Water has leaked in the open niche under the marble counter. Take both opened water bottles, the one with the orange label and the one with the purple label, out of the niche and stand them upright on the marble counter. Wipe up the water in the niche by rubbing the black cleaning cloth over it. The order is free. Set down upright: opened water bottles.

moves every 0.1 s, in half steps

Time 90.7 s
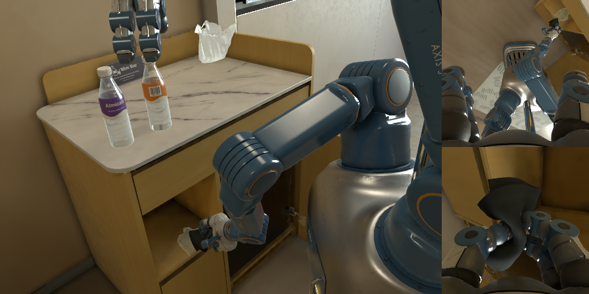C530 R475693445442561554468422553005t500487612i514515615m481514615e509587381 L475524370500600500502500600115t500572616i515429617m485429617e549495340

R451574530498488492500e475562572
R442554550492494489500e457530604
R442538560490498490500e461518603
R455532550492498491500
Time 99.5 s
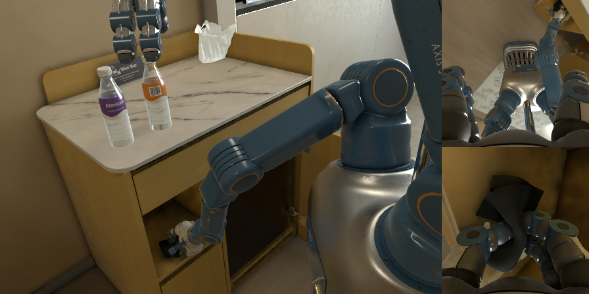C530 R448710458442568545457427553004t500488613i514515616m480514615e503603406 L475524370500600500502500600115t500572616i515429617m485429617e549495340

R554508461497502496500
R549504492500506498500
R551502523500512498500
R555502542500516500500
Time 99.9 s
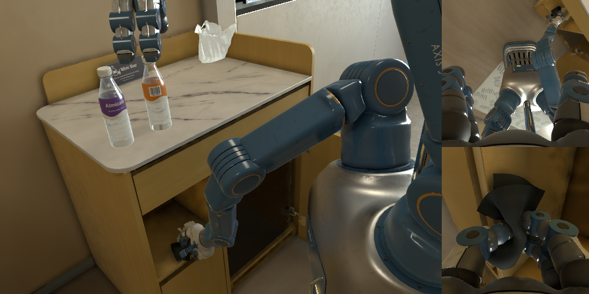C530 R458711455445570546457429556004t500488613i514515616m480514615e504601402 L475524370500600500502500600115t500572616i515429617m485429617e549495340

R554500549500516500500e495510529
R548488538500512500500e492498524
R542474518502508502500e495488505
R540460484507506505500e506488466
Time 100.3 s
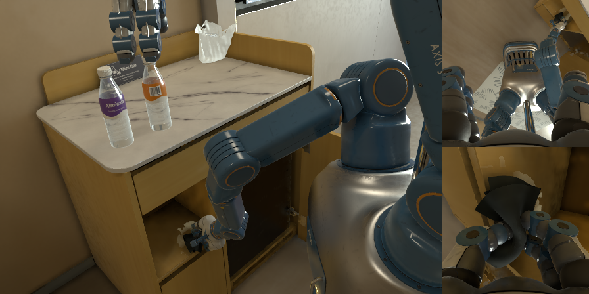C530 R468708461449569552463428559004t500487613i515514616m481514615e502598405 L474524370500600500502500600115t500572616i515429617m485429617e549495340

R540448454510502510500t500510493i500489494m504490494
R542438445515494515500t500511492i500488493m504488493
R547430456518488517500
R550416484516482517500
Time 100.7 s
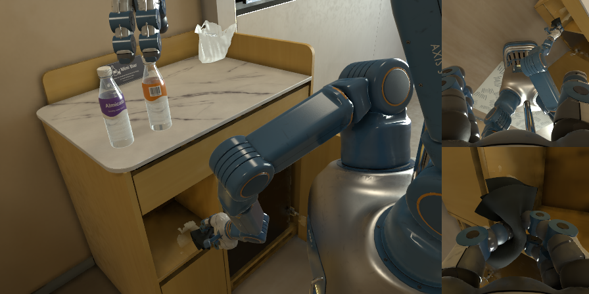C530 R477693451439557554468419550004t500488613i515514616m480514616e507593389 L474524370500600500502500600115t500572616i515429617m485429617e549495340

R549406509513474516500
R545402524513470514500
R544402528511470514500
R544402528509470515500e501510504
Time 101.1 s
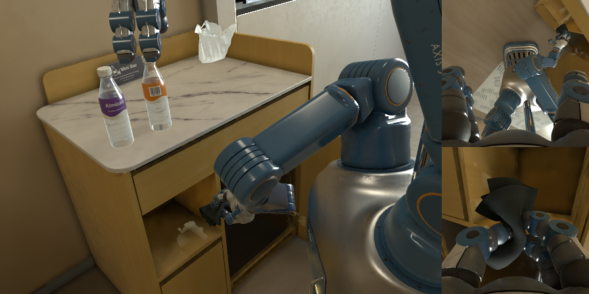C530 R487672456423546544468412536004t500488613i514514616m480514615e509591383 L475524370500600500502500600115t500572616i515429617m485429617e549495340

R546404528507470515500e487510527
R544408526507472515500e479510541
R539416525505474515500e483520540
R530438519504480511500e493522528
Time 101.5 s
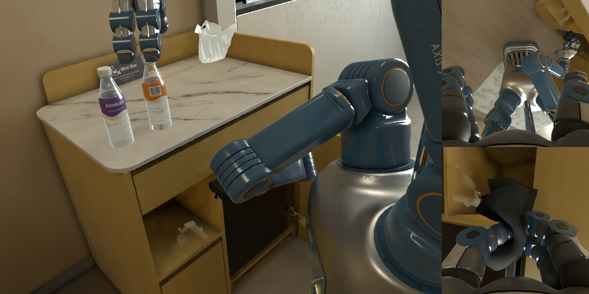C530 R495653461412537529470408526003t500488613i514514616m480513615e507595389 L475524370500600500502500600115t500572616i515429617m485429617e549495340

R521464512503488507500
R511484506501494504500
R507496503500498502500
hold
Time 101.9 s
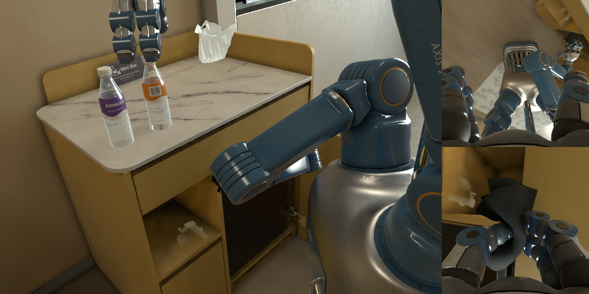C530 R497649462410535525471407524003t500488613i514514616m480513615e507598392 L475524370500600500502500600115t500572616i515429617m485429617e549495340

hold
hold
hold
hold
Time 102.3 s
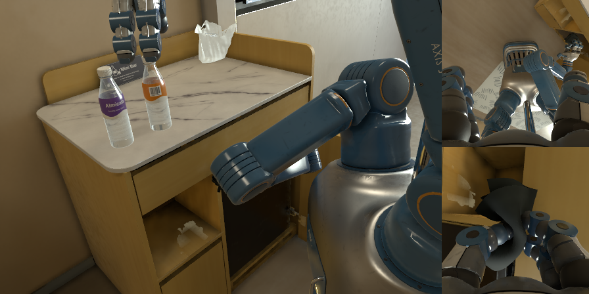C530 R497649462410535526471407524003t500488613i514514616m480513615e507598392 L475524370500600500502500600115t500572616i515429617m485429617e549495340

R502504502
hold
hold
hold
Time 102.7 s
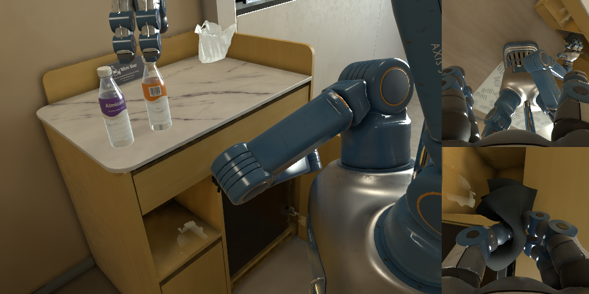C530 R497650463410535526471407524003t500488613i514514616m480513615e507599393 L475524370500600500502500600115t500572616i515429617m485429617e549495340

hold
hold
R504496499498508498500
R502492498495516497500
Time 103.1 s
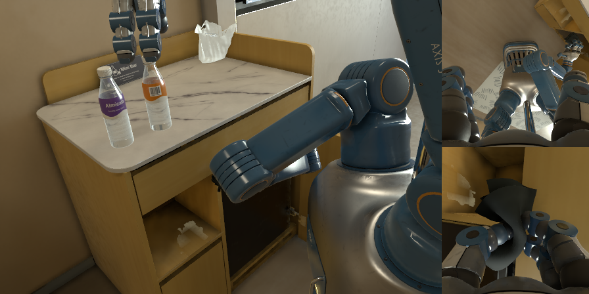C530 R497649462411536529471408527003t500488613i514514616m480513615e506597392 L475524370500600500502500600115t500572616i515429617m485429617e549495340

R501488496491524494500
R502484498488532492500
R502484498489534494500
R499484496489534494500t500510493i501489493m505490494
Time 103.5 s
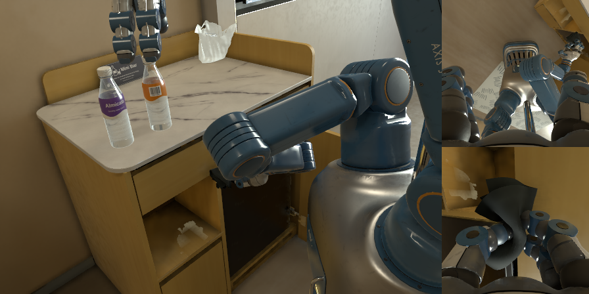C530 R496645462422543545475412540003t500488613i515514616m480514616e505580387 L475524370500600500502500600115t500572616i515429617m485429617e549495340

R499486496487534494500t500509494i500490494m505491495
R502484498487534494500t500510493m504490494
R502484498487536494500t500510494m504490494e516388507
R504484499487536494500t500510493i500490494m504489494
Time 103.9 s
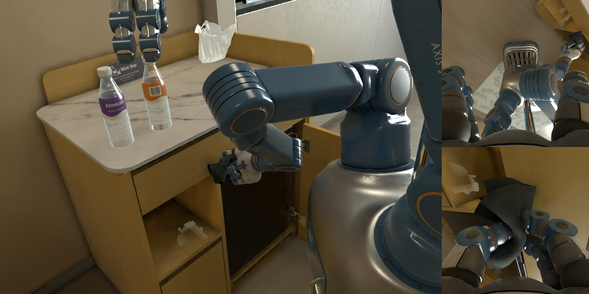C530 R495642461437551558484418555004t500487613i516513616m481514616e508557386 L474524370500600500502500600115t500572616i515429617m485429617e549495340

R504482499485534497500t500509495i500491495m504491495
R502476498485534499500t500507495i499493496m504492495
R502470500484534499500t500504498i499496498m503494497
R505462503484534499500m503495497
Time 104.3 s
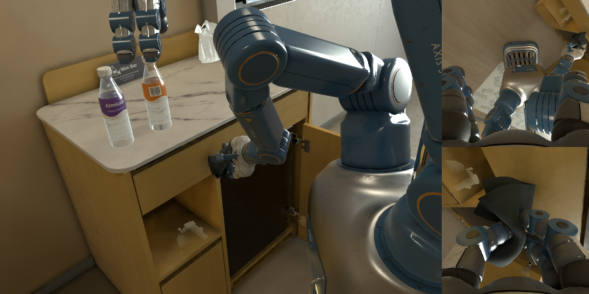C530 R495637461452559565496424565004t500487613i516513616m482515617e514537388 L475524370500600500502500600115t500572616i515429617m485429617e549495340

R507452507482532501500t500504498
R510440508480530504500
R515420515478528504500
R520406519476526505500
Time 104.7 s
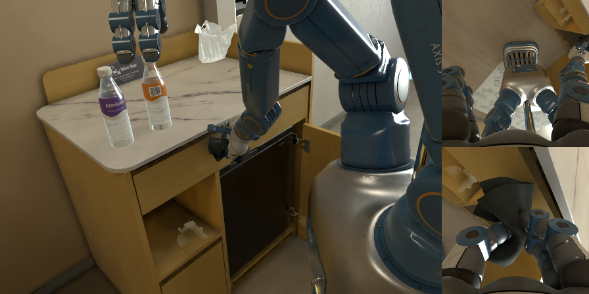C530 R496623463465568564513435575005t500486614i517513616m482516617e528515395 L474525370500600500502500600115t500572616i515429617m485429617e549495340

R529400523476524505500t500505497m502493496
R536400526476524503500t500507496i498494497m502491496
R528408531474524503500t500509495i498493496m502490495
R506416542474524505500t500510493i498492495m502488493
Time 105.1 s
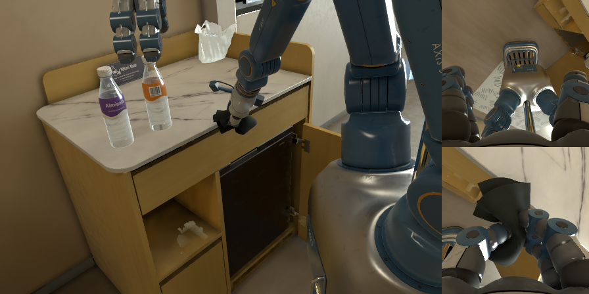C530 R501600469474581552530455584004t500487614i517512615m483516617e550501396 L475524370500600500502500600115t500572616i515429617m485429617e549495340

R481432559475522507500t500512492i498491494m502487492
R471456573472522503500t500513490i498489493m502486491
R463480584472520501500t500513491
R454498590471518499500t500512492i498491495m501487492
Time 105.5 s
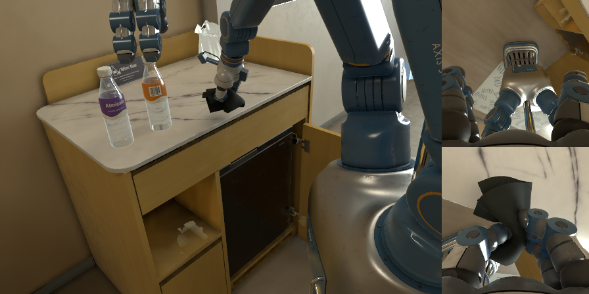C530 R494593483479589540543472586003t500487613i518511615m484515617e544501405 L475524370500600500502500600115t500572616i515429617m485429617e549495340

R448506591471518499500t500508496i498495498m501491495
R448512591471516497500
R455520582475514497500t500510494i497494496m501489494
R462530568481514496500t500512492i497492495m501487493
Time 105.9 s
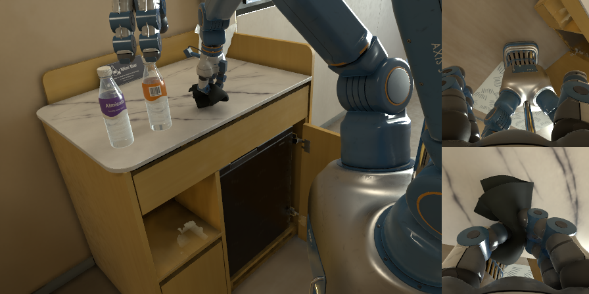C530 R482596504486597520554490584004t500487614i518511615m484516617e527508428 L475524370500600500502500600115t500572616i515429617m485429617e549495340

R475540541487510496500t500513491i497491494m501486492
R489546518t500513490i497490494
R499540506t500513491
R502530502i497491495
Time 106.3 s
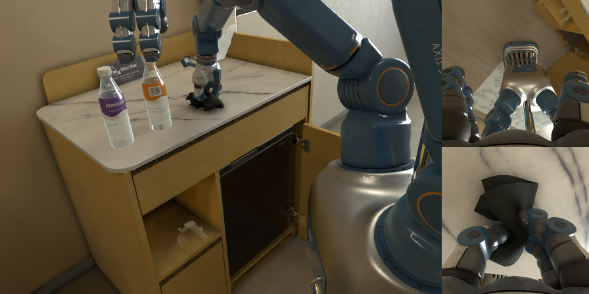C530 R479605509488598517556493583003t500487614i518511615m484515617e520516437 L475524370500600500502500600115t500572616i515429617m485429617e549495340

R502516502t500509494i497494497m501489494
Rt500506496i497497498m501492495
Rt500508495i497495497m501490495
Rt500510494i497494497m501489494
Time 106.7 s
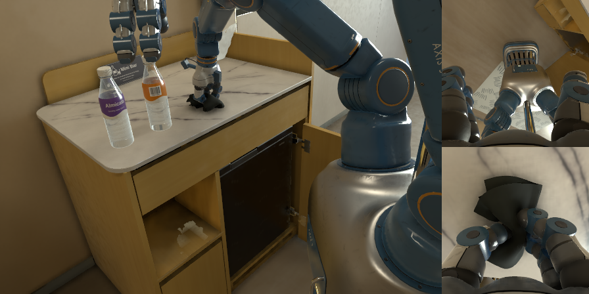C530 R479606509488598517556493583004t500487614i518511615m484515617e519516437 L475524370500600500502500600115t500572616i515429617m485429617e549495340

Rt500512493i497492496m501487493
Rt500513491i497491495m501486492
R504502497i497491494
R505490495
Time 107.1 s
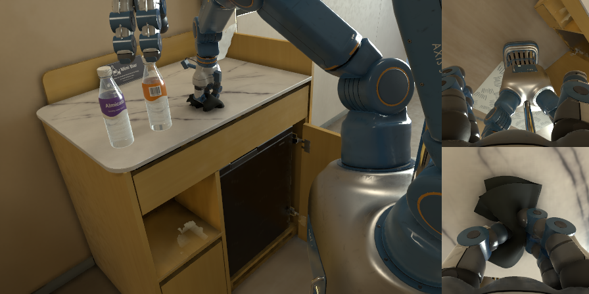C530 R479606509488598517556493583003t500487614i518510615m484515617e519516437 L475524370500600500502500600115t500572616i515429617m485429617e549495340

R507474493i497492495
R516452477502498502500t500512492m501487492
R527436458507498503500t500509494i497495497m501490494
R536448432515496505500t500506497i497497499m501492496
